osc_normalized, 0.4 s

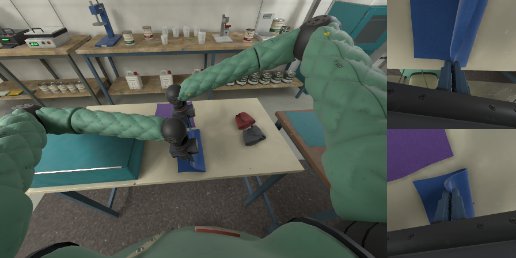R 651 -27 81, 0 -27 -96, -3 -96 27, 4. L 440 -21 81, 0 -27 -96, -3 -96 27, 4. Base. Head -5 48. Camera 136 -6 627, 66 -6 -75, -9 -100 0

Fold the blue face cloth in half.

[0.003, 0.138, -0.109, -0.168, 0.009, -0.001, 1.00, 0.006, 0.143, -0.104, -0.177, 0.005, -0.001, 1.00, 0.000, 0.000, 0.000, 0.000, 0.000]
